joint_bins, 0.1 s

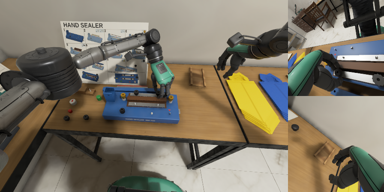R joints 121 70 -115 113 67 -56 50, 547 -275 173, 0 0 -100, 100 2 0, 31, tips 15 24 124, 23 69 125, 6 70 125, -10 40 66, -21 39 60. L joints 88 7 -88 50 118 -90 -102, 507 -27 75, 0 0 -100, 80 59 0, 27, tips 15 -26 124, 24 -68 125, 6 -68 126, -10 -40 66, -21 -39 59. Torso joints 214. Base. Head 4 43. Camera 151 6 496, 61 6 -79, 8 -100 -1

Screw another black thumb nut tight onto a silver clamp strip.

128 128 128 128 128 128 128 83 128 128 128 128 128 128 128 128 128 128 128 128 128 128 128 129 145 124 155 125 159 168 54 128 126 128 128 128 128 128 129 128 128 128 128 128 128 128 128 128 128 128 128 128
